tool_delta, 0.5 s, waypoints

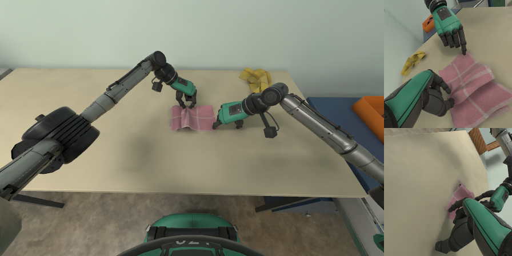R 136 456 334, 9 97 24, -100 8 4, 54, tips 15 0 124, 15 94 125, 7 43 74, -10 40 66, -21 39 60. L -21 451 444, 0 100 0, -100 0 1, 4, tips 15 -34 123, 16 -61 124, 7 -45 68, -10 -41 62, -21 -40 56. Base. Head 0 45. Camera 1254, 0 81 59, 100 0 0

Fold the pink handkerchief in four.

R500500501501500500499t500499500i501499500m500500500r500500500l501500499 L500500499500500500514t501511501i499492501m499501507r500501504l500500504 B500500500
